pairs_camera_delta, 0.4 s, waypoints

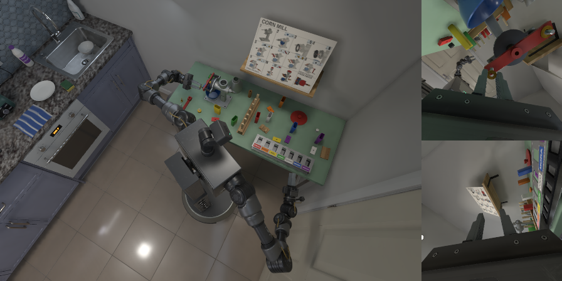R 492 209 1313, 16 -98 13, -4 12 99, 34. L -85 -397 1597, 88 42 -22, 27 -82 -50, 19. Base. Camera 1489, -5 -38 -92

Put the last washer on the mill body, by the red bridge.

R: position x=+0 y=+0 z=+0 rotation rx=-0.2 ry=+0.1 rz=+0.0 | L: position x=+5 y=+2 z=+0 grip=-19
